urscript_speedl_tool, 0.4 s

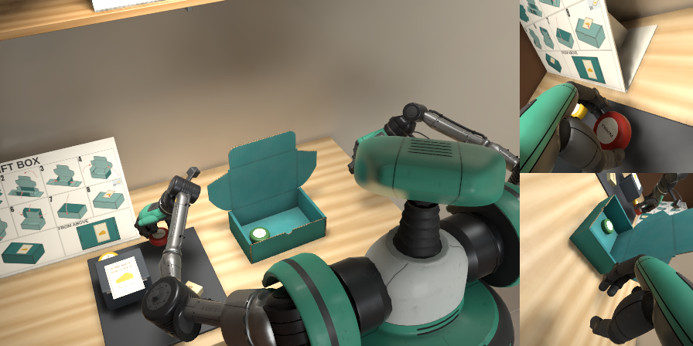R 266 908 1170, -15 94 31, -90 0 -43, 36, tips 15 21 125, 23 72 125, 6 73 125, -10 40 66, -22 39 60. L -315 981 1006, -2 100 1, 96 2 -28, 49, tips 15 -15 124, 24 -78 126, 6 -79 125, -10 -41 57, -21 -40 52. Base. Camera 1912, -2 61 79, 100 4 0

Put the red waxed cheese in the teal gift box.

speedl(in_tool([0.000, 0.000, 0.000, 0.00, 0.00, 0.00]), a=5) # right
rq_move(158) # right
set_thumb([0.000, 0.000, 0.000]) # right
set_index([0.000, 0.000, 0.000]) # right
set_middle([0.000, 0.000, 0.000]) # right
set_ring([0.000, 0.000, 0.000]) # right
set_little([0.000, 0.000, 0.000]) # right
speedl(in_tool([0.015, 0.081, -0.066, 0.01, 0.00, 0.54]), a=5) # left
rq_move(164) # left
set_thumb([-0.002, 0.000, 0.000]) # left
set_index([0.000, 0.000, 0.000]) # left
set_middle([0.000, 0.000, 0.000]) # left
set_ring([0.000, 0.000, 0.000]) # left
set_little([0.000, 0.000, 0.000]) # left
set_base([0.000, 0.000, 0.000])
